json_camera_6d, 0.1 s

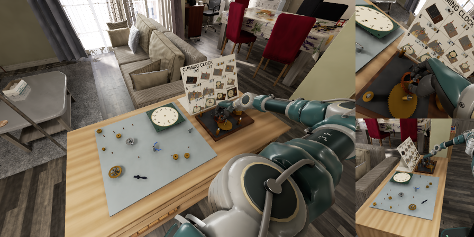R 250 -12 809, -8 67 74, -48 -67 56, 22, tips 15 28 124, 23 65 126, 6 65 125, -10 41 63, -21 39 56. Base. Head -49 47. Camera 647, 0 -68 -73
{"arm": {"position": [0.250, -0.012, 0.809], "rotation": [-0.872, 0.309, -0.380, -0.483, -0.674, 0.559], "gripper": 0.022, "thumb": [0.015, 0.028, 0.124], "index": [0.023, 0.065, 0.126], "middle": [0.006, 0.065, 0.125], "ring": [-0.010, 0.041, 0.063], "little": [-0.021, 0.039, 0.056]}, "base": [0.000, 0.000, 0.000], "head": [-0.849, 0.822]}

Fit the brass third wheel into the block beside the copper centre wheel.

{"arm": {"position": [0.250, -0.012, 0.809], "rotation": [-0.872, 0.309, -0.380, -0.483, -0.674, 0.559], "gripper": 0.021, "thumb": [0.015, 0.029, 0.124], "index": [0.023, 0.065, 0.125], "middle": [0.006, 0.065, 0.125], "ring": [-0.010, 0.041, 0.065], "little": [-0.021, 0.039, 0.060]}, "base": [0.000, 0.000, 0.000], "head": [-0.847, 0.822]}
